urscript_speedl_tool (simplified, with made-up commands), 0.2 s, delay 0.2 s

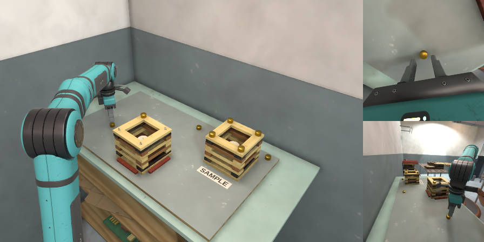R -307 721 1075, 0 100 0, 32 0 -95, 38. Base. Camera 789, 1 57 82, 100 -2 0

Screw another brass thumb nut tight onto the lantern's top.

speedl(in_tool([0.000, -0.001, 0.050, 0.00, 0.00, 0.00]), a=5)
rq_move(166)
set_base([0.000, 0.000, 0.00])
